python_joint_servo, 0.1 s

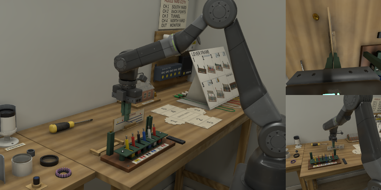R joints -7 39 77 0 65 110, 599 -2 49, 0 0 -100, -97 23 0, 3. Torso joints 376. Base. Camera 104 1080 486, 36 -89 -28, -92 -39 8
arm.servo_j([-0.118, 0.675, 1.339, 0.001, 1.126, 1.916])
arm.gripper.move(0.003)
torso.move(0.376)
base.move(0.000, 0.000, 0.000)

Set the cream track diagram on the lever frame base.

arm.servo_j([-0.118, 0.663, 1.330, 0.001, 1.147, 1.916])
arm.gripper.move(0.000)
